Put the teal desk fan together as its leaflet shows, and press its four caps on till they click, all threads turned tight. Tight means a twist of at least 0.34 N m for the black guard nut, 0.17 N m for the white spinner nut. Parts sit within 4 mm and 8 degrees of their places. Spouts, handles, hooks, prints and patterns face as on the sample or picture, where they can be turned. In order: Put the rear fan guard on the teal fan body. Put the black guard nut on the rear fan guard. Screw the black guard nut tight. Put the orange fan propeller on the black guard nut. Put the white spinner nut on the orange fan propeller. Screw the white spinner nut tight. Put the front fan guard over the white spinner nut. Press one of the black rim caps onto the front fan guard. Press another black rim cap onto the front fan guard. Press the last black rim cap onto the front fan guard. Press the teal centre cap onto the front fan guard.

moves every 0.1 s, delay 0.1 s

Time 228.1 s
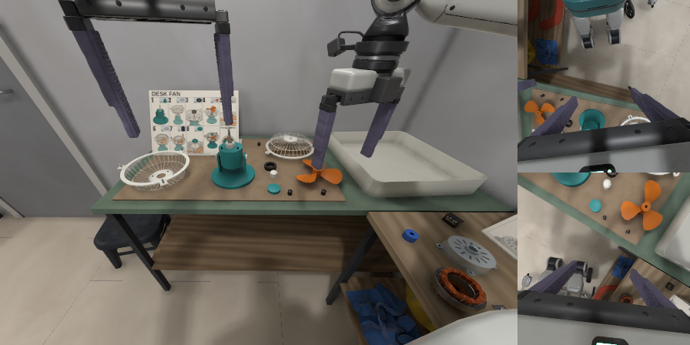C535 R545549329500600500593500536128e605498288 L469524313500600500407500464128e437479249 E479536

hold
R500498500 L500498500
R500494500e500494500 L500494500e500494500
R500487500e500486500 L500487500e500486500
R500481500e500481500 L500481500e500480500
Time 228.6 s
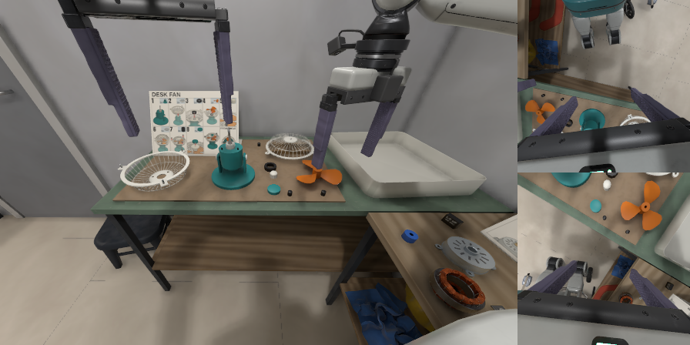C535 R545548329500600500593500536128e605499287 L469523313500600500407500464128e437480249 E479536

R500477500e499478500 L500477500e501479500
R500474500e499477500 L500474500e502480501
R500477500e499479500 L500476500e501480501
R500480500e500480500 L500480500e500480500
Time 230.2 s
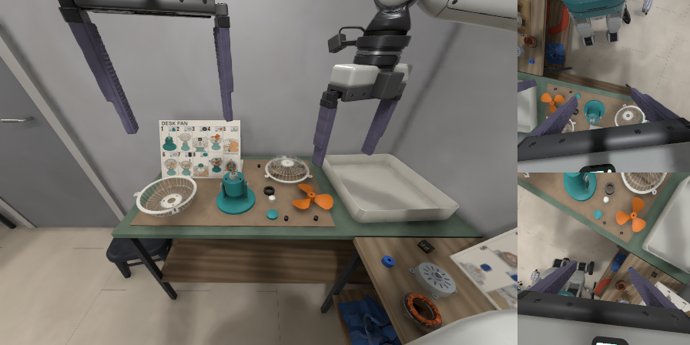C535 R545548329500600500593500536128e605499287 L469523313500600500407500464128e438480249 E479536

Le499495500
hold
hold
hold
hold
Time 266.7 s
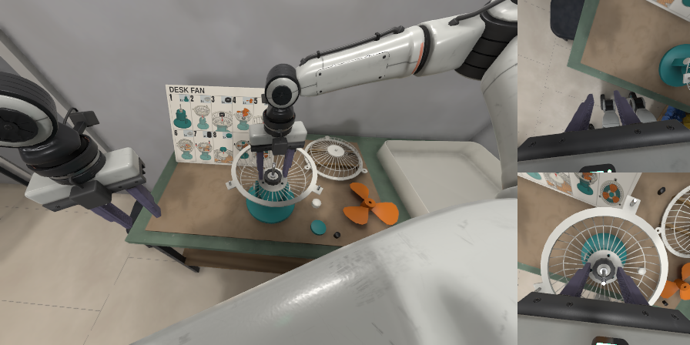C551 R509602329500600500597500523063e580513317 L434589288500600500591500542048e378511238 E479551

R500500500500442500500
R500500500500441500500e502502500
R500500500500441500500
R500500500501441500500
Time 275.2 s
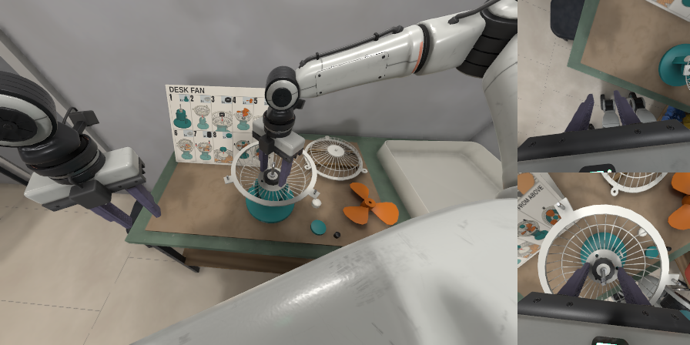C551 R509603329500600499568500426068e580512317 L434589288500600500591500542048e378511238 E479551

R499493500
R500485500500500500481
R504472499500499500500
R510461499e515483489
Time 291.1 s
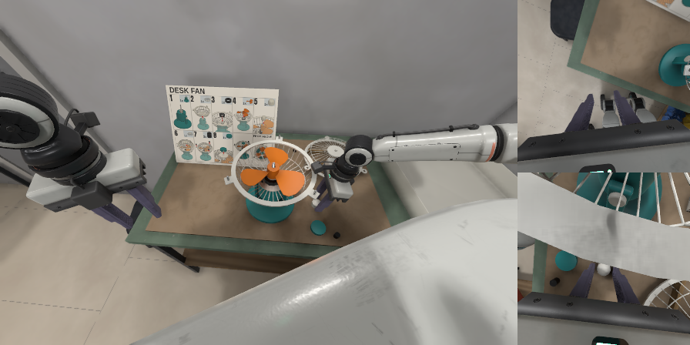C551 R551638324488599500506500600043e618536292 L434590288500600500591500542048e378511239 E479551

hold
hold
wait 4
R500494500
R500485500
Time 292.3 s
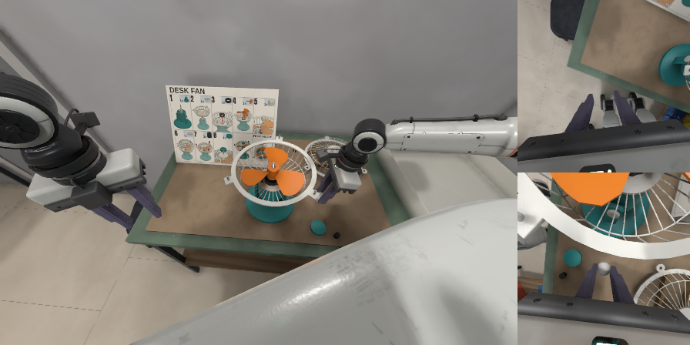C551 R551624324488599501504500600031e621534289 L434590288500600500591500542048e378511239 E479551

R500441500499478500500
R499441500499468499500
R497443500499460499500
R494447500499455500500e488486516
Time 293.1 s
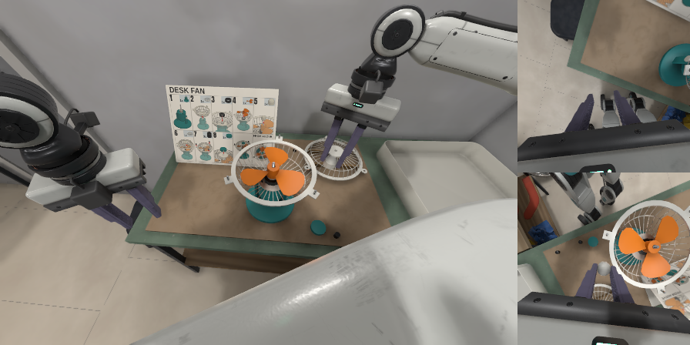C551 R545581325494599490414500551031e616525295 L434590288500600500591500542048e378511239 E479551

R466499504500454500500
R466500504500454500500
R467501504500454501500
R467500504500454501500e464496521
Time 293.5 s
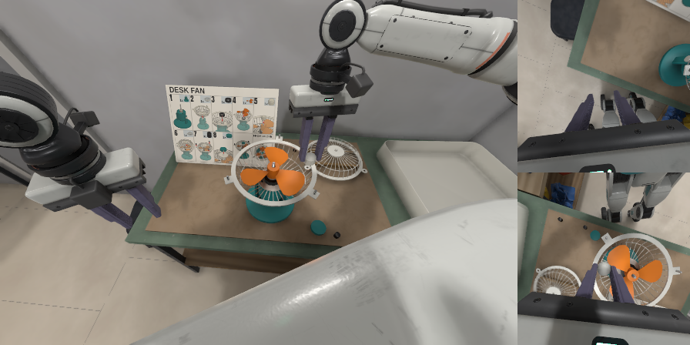C551 R530580326503599488402501483031e600520309 L434590288500600500591500542048e378511239 E479551

R467500503500454501500e464494518
R467501503500455501500e463497516
R470503503501459501500e468498512
R474505503501464501500
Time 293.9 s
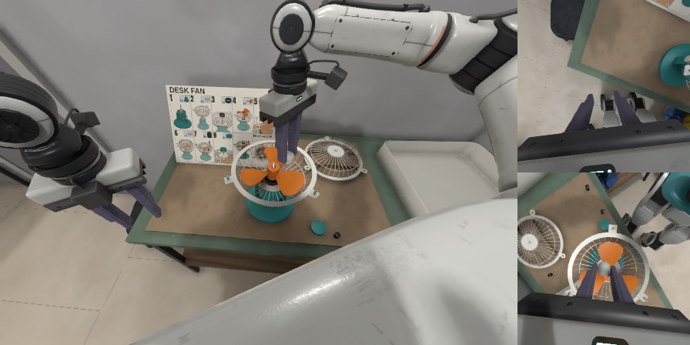C551 R516580328510599492434500424031e584519317 L434590288500600500591500542048e378511239 E479551

R482508502500475500500
R489510501500485500500
R495507501500493501500
hold
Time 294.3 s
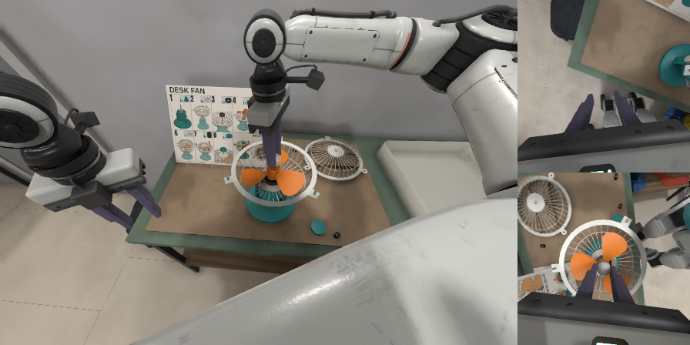C551 R509584329512599496463501407031e575519320 L434590288500600500591500542048e378511238 E479551

hold
R501500500500500500500
hold
R500501500
R500502500
R500504500
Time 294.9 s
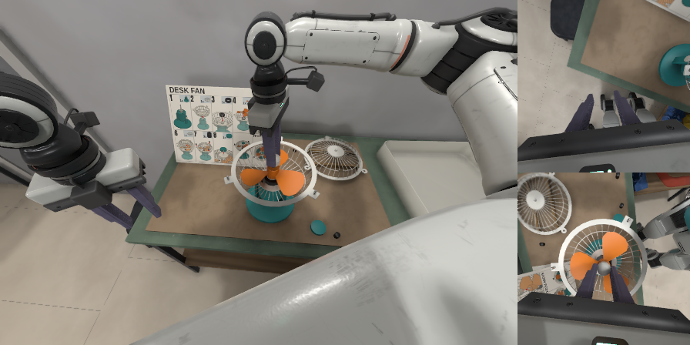C551 R509584329511599496464500407031e575520320 L434590288500600500591500542048e378511239 E479551

R501505500
R501505500
R501507500
R501507500
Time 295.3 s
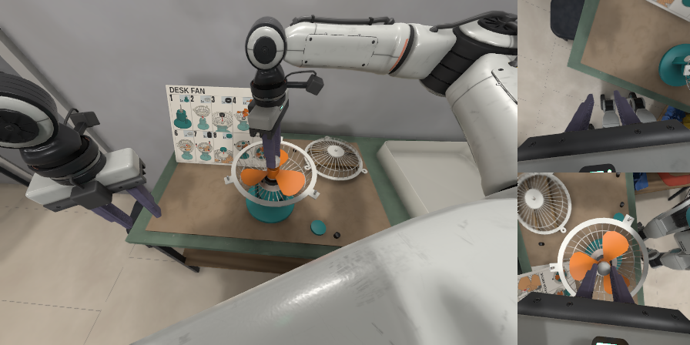C551 R509586329511599496464501407031e576521320 L434590288500600500591500542048e378511239 E479551

R501506500
R502504499500500499500
R500500500500500500500
R501500500
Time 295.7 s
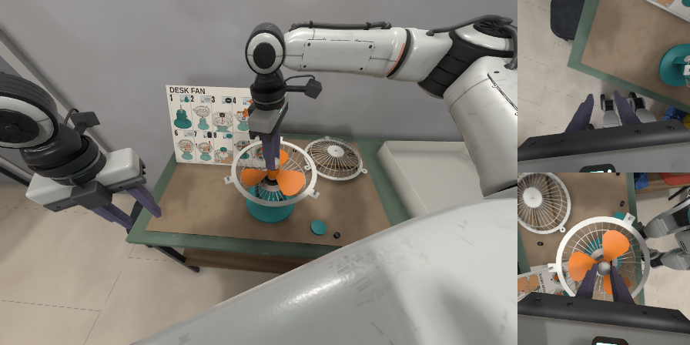C550 R508588329511599496464500407031e575522321 L434590289500600500591500542048e378511239 E479551

hold
hold
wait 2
R501500500500502499500
R502500499500512499500
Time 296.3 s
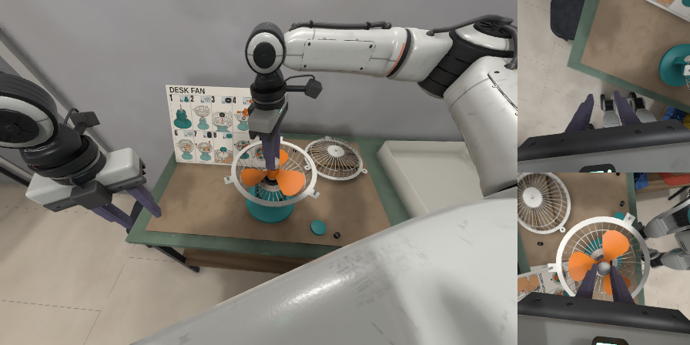C551 R508587329511599496464500407031e575522320 L434590288500600500591500542048e378511239 E479551

R502500499500525499500
R502500499500540499500
R501500499500552500500e506498498
R501500499500558499500
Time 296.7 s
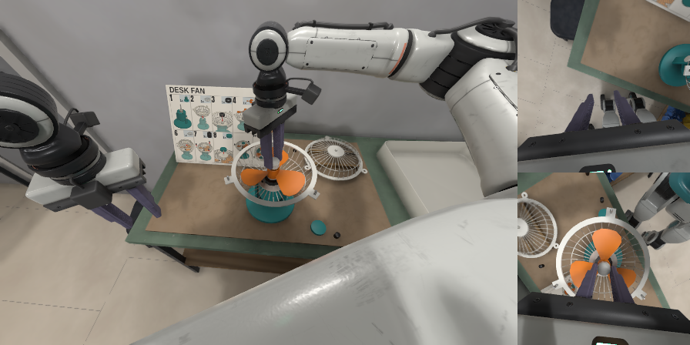C551 R509587329508599492426500433031e577522320 L434590288500600500591500542048e378511238 E479551

R501500498500559500500
R500500498500559500500e514497495
R499500498499559500500
R499500498499559500500
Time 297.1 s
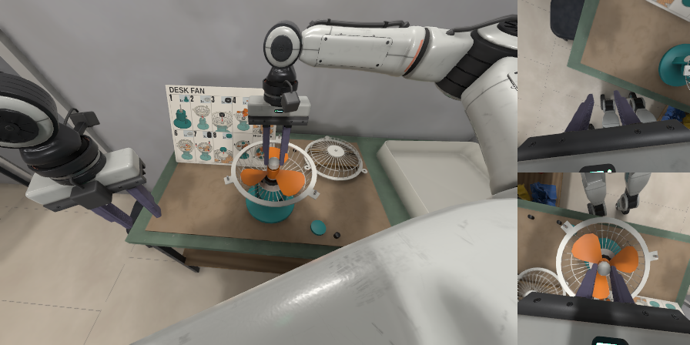C551 R509587329500599488400500503031e582521318 L434590288500600500591500542048e378511238 E479551

R498500498499558500500e514497494
R498500498500558500500
R498500499500559501500
R497500499500559501500e509495495
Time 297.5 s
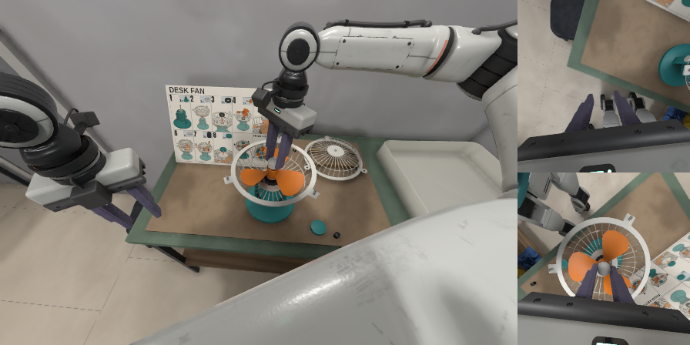C551 R509588329490599494447500585031e588520316 L434590288500600500591500542048e378511238 E479551

R497500500500559501500
R497500500500559501500
R497500501500559501500e499492499
R497500501501558501500
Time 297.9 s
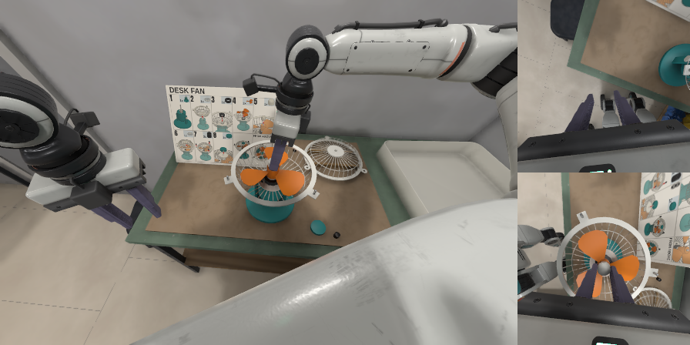C550 R509588329489599503532500595031e591519314 L434590288500600500591500542048e378511239 E479551

R497500502501558501500
R497500502501559501500e487492504
R498500503501559500500
R498500503501559500500e483491505
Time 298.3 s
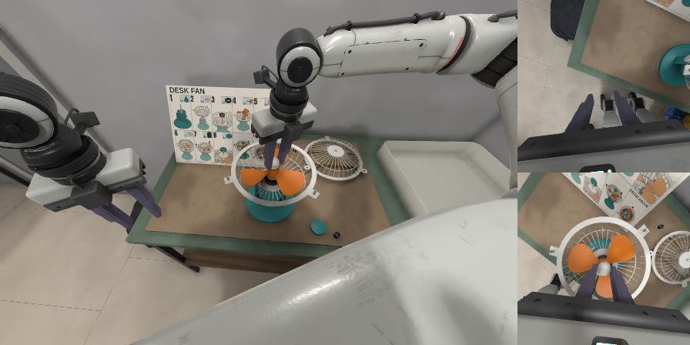C550 R509588328495599511593500536031e587515315 L434590289500600500591500542048e378511239 E479551

R499500503501559500500
R499500503501559500500e482491504
R500500503501559500500
R500500503501559499500
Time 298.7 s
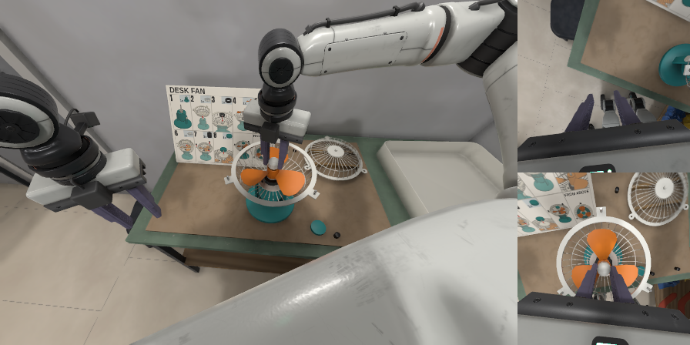C550 R509588328505599510588500452031e580512317 L434590288500600500591500542048e378511239 E479551

R501500503501557499500e486494502
R501500502501547499500
R501500502501534499510
R502500501501519499509
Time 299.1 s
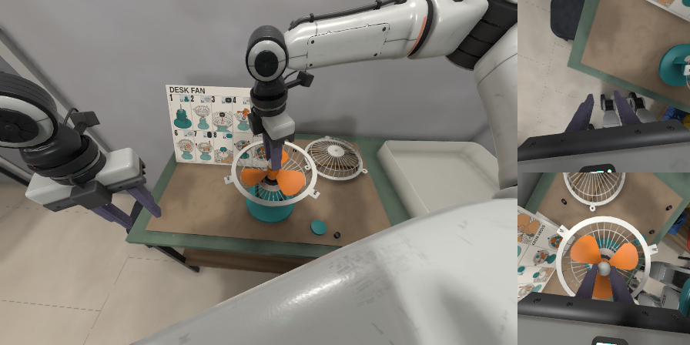C551 R509588329511599504531500405031e575510318 L434590288500600500591500542048e379511239 E479551

hold
R502500501
hold
hold
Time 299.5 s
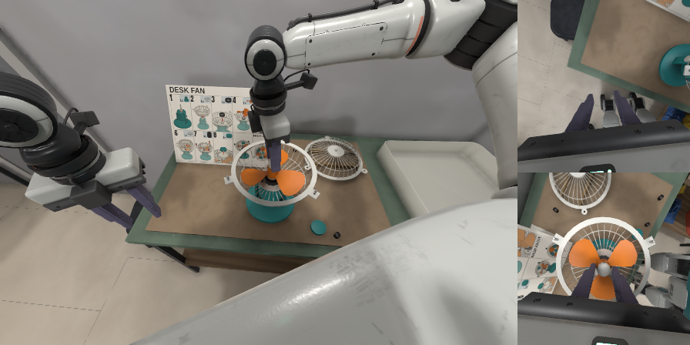C551 R509588329512599503521500402040e575510318 L434590288500600500591500542048e378511239 E479551

R499499500500498500500
R499500500500488500500
R500500500500475500500
R500500500499459501500e508500498
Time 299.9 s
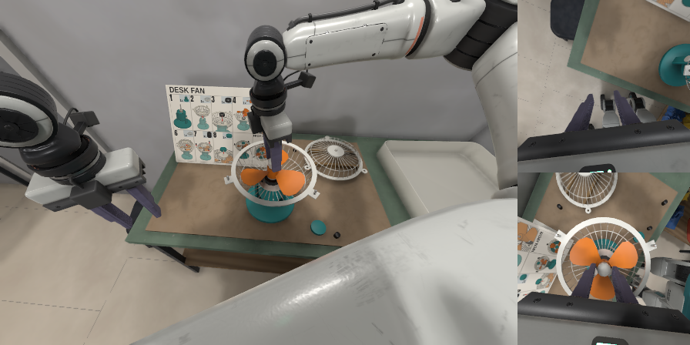C551 R509588329512599505533501406040e575510318 L434590288500600500591500542048e378511238 E479551

R500500500499447501500
R500500501499442501500
R500500500499441500500
R500500500499442500500e514507497
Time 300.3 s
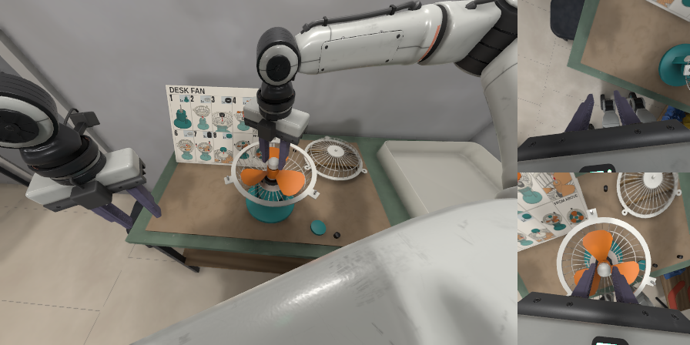C551 R509588329504599510590500457040e580512317 L434590288500600500591500542048e378511239 E479551

R500500500498442500500
R500500500498441499500e511505497
R500500500499441499500
R500500500499441499500
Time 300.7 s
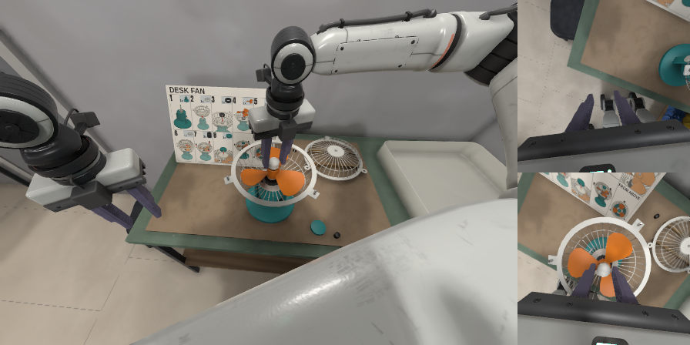C551 R509588329496600508591500542040e585515316 L434590288500600500591500542048e378511238 E479551

R500500500499441499500e503506500
R500500500499441499500
R500500500500441499500
R500500500500441498500e497503502
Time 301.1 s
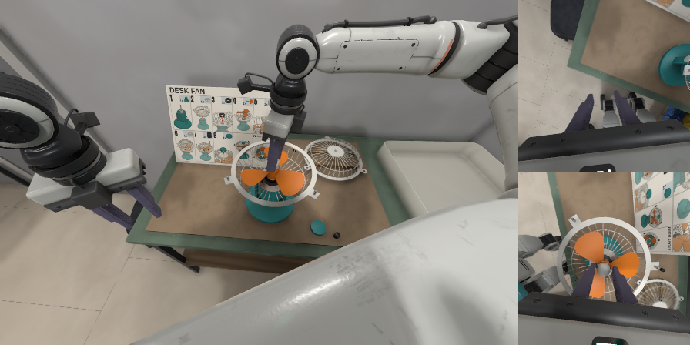C551 R509588329493600501525500597040e587518316 L434590288500600500591500542048e378511239 E479551

R500500500500441498500
R499500500501441499500
R500500499501441499500e493502503
R500500500501441499500
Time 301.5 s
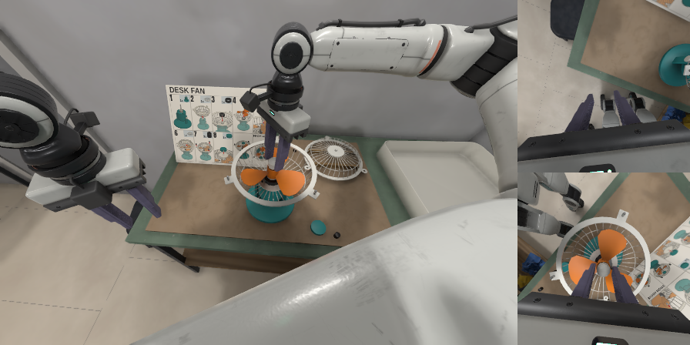C551 R509588329496600497441500580040e585520317 L434590288500600500591500542048e378511239 E479551

R500500501501441499500e496501502
R500501500501441500500
R500500500501441500500
R500500500502441500500e498501501
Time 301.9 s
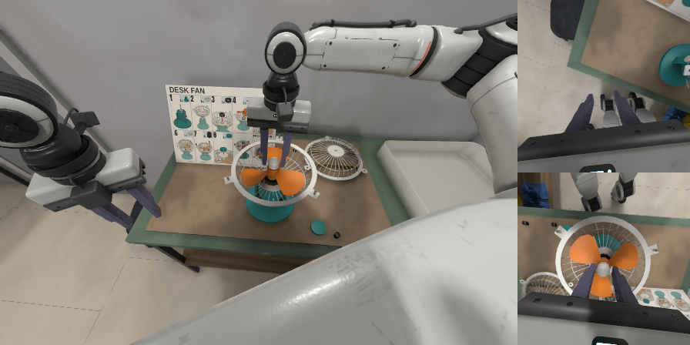C551 R509588329500600497400500505040e583520318 L434590288500600500591500542048e378511239 E479551

R500500500502441501500
R500499500501441501500
R500500500500444501500e501503500
R500500500500454500500
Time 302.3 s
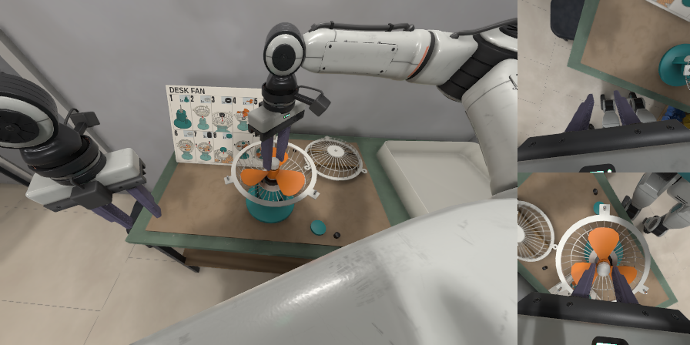C551 R509588329501600500433500426040e583522318 L434590288500600500591500542048e378511239 E479551

R500500500501466500461
R500500500500482501500
hold
R500500500500500500500
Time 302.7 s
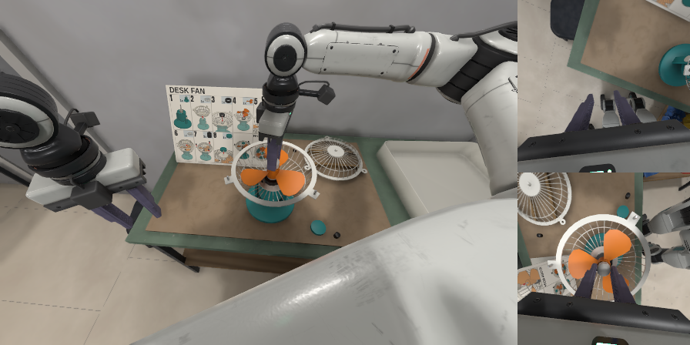C551 R509588329500600500469500405031e583523318 L434590288500600500591500542048e378511239 E479551

hold
R500500500500500500500
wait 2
R500500500500512500500
R500500500500527500500e499497500
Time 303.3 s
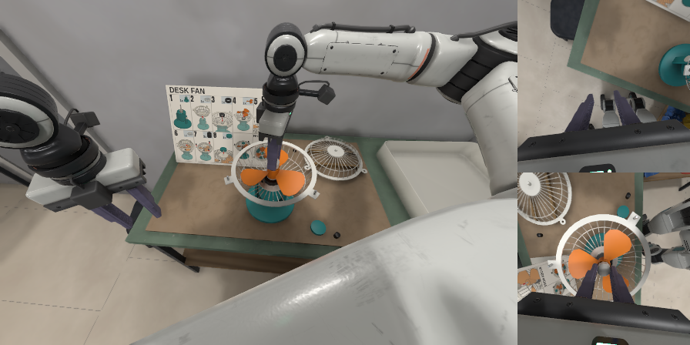C551 R509588329500600500467500406030e583523318 L434590288500600500591500542048e378511239 E479551

R500500500500542500500
R500500500500552500500e501495499
R500500500500557500500
R500501500500559500500
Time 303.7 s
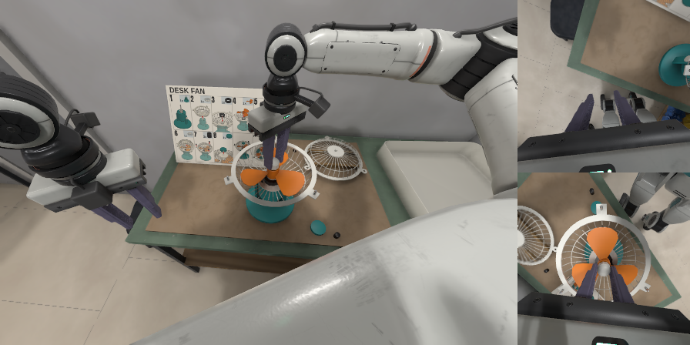C551 R509588329500600500416500446030e583522318 L434590288500600500591500542048e378511239 E479551

R499501500500559500500e499497500
R499501500500559500500
R499501500500559500500e501494499
R499501500500559500500
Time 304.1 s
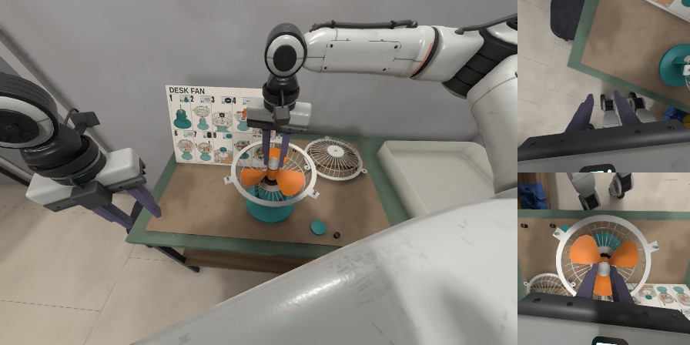C551 R509588329500600500402500521030e583520318 L434590288500600500591500542048e378511239 E479551

R499501500500559500500
R499501500500559500500
R499501500500559500500e500494499
R498501500500559500500
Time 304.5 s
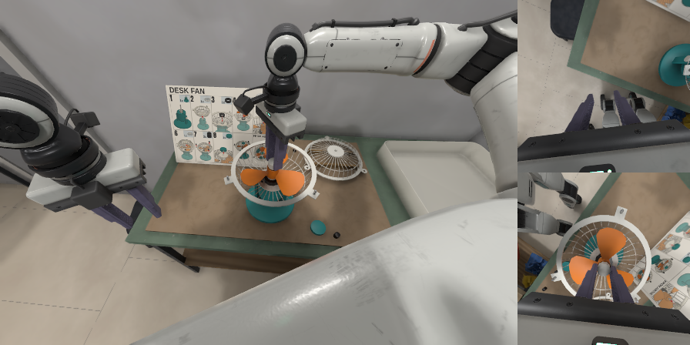C551 R509588329500600500465500594030e583519318 L434590288500600500591500542048e378511239 E479551

R498500500501559500500
R498500500500558500500
R499500501500558500500e499494499
R499500501501559500500
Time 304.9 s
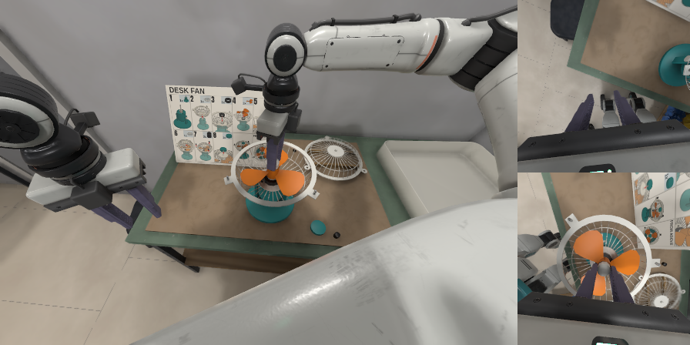C551 R509588329500600500550500587030e583517317 L434590288500600500591500542048e378511239 E479551

R499500501501559500500
R499500501500559500500e498493499
R499500501500559500500
R499500501501559500500
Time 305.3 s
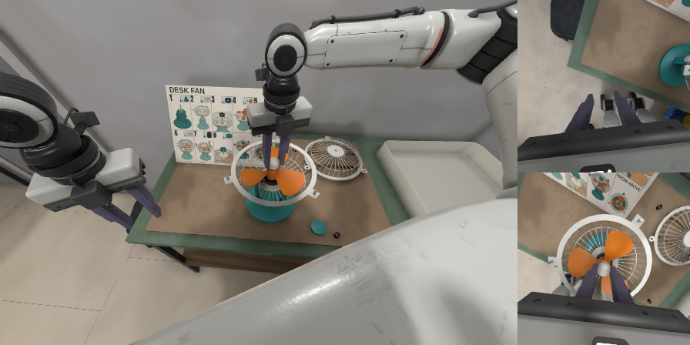C551 R509588329500600500596500527030e583515317 L434590288500600500591500542048e378511239 E479551

R499500501500559500500
R499500501500559500500e498493499
R500500501500559500500
R500500501500557500500
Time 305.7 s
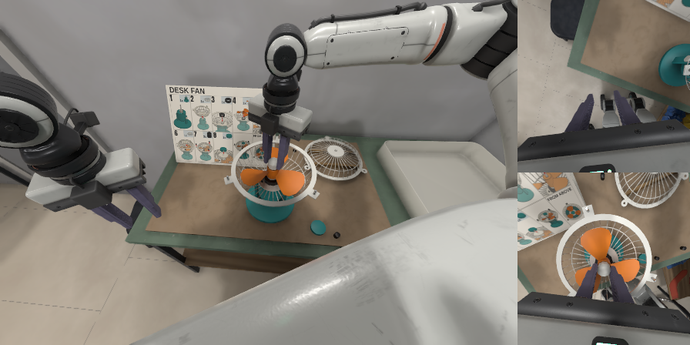C551 R509588329500600500575500434030e583513316 L434590288500600500591500542048e378511239 E479551

R500500501500547499500
R500500501500534500510e498494499
R500500501500518500509
hold
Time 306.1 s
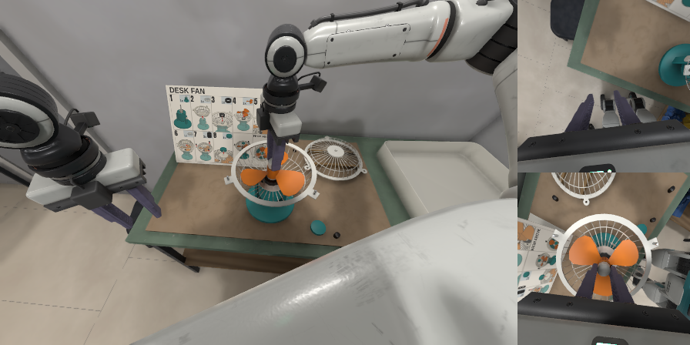C551 R509588329500600500522500403030e582511316 L434590288500600500591500542048e378511239 E479551

hold
R500500500
hold
R500500499500498500500
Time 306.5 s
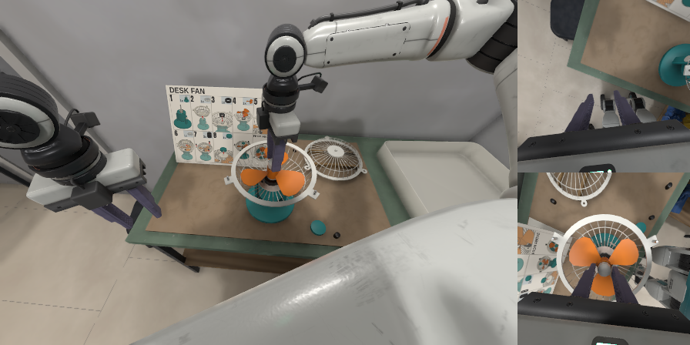C551 R509588329500600500521500402039e582510316 L434590288500600500591500542048e378511239 E479551

R500500500500488500500
R500500500500475500500
R500500500500459500500
R500500500500447499500
